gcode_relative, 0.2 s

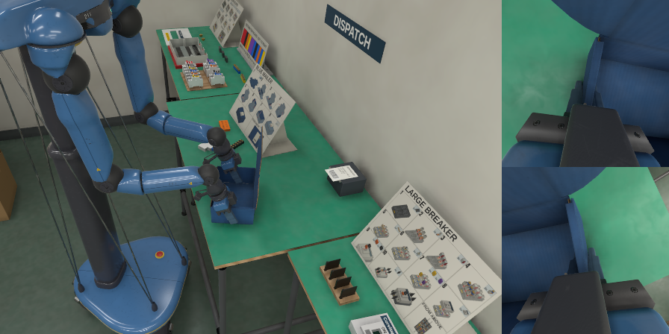R 506 -112 26, 39 3 -92, 7 -100 0, 14. L 495 118 26, 39 3 -92, 8 -100 0, 15. Base. Camera 638 -1105 1076, -6 78 -63, 99 11 4

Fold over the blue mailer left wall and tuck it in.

T1 G91 G1 X0.0 Y0.0 Z0.0 A0.0 B0.0 C0.0 S8.9
T2 G91 G1 X0.6 Y0.3 Z-4.6 A-0.1 B0.1 C-0.1 S9.7
